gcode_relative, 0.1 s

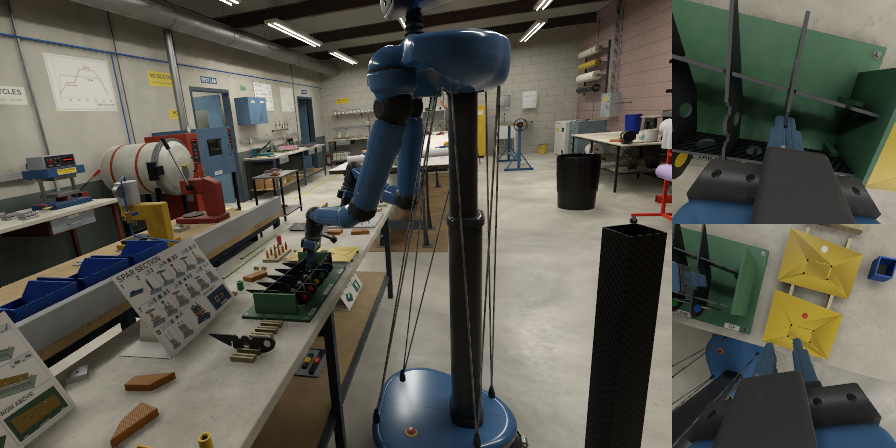R 423 -350 1003, 31 15 -94, 43 -90 0, 26. L 507 -85 850, 21 0 -98, 0 -100 0, 4. Base. Camera -81 1411 1434, 28 -93 -25, -96 -27 -9

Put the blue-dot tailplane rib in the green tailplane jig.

T2 G91 G1 X0.0 Y0.0 Z0.0 A0.0 B0.0 C0.0 S23.8
